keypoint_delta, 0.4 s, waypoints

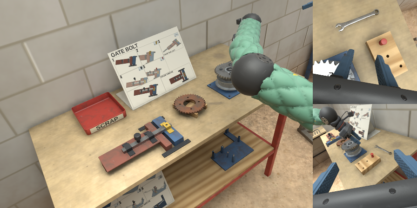R 715 475 1240, -96 27 -7, -5 8 100, 110. L 365 617 1159, 2 87 49, 100 0 -3, 43. Base. Camera 767, -7 62 78, 99 12 0

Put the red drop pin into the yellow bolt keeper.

R500500500500500500500500500 L576551549465492528468491496 B500500500
